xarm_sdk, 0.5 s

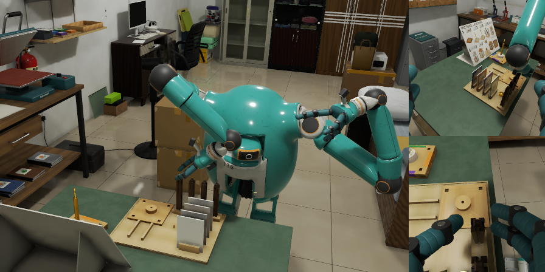R 319 -177 172, 3 -73 -68, -100 -4 0, 30, tips 0 -24 145, 12 24 147, -12 23 146. L 279 247 414, 59 -75 -29, -78 -62 3, 126, tips 0 75 145, 12 -74 147, -12 -74 147. Base. Camera 1492 263 873, -88 -27 -40, -31 95 4
right.set_servo_cartesian([318.9, -177.3, 171.9, 179.6, -47.1, -87.4])
right.set_gripper_position(205)
right.move_thumb(0.0, -24.0, 145.2)
right.move_index(11.5, 23.9, 146.8)
right.move_middle(-11.5, 23.1, 146.2)
left.set_servo_cartesian([279.2, 246.9, 414.1, 175.0, -73.1, -46.8])
left.set_gripper_position(850)
left.move_thumb(0.0, 75.1, 145.4)
left.move_index(11.5, -74.1, 146.5)
left.move_middle(-11.5, -74.1, 146.5)
base.move(0.0, 0.0, 0.0)

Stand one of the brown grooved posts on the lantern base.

right.set_servo_cartesian([319.5, -177.0, 141.5, 179.8, -47.0, -87.8])
right.set_gripper_position(132)
right.move_thumb(0.0, -18.2, 144.6)
right.move_index(11.5, 17.3, 146.2)
right.move_middle(-11.5, 18.6, 146.2)
left.set_servo_cartesian([279.1, 246.9, 414.2, 175.1, -73.1, -46.9])
base.move(-0.2, -0.2, 0.0)
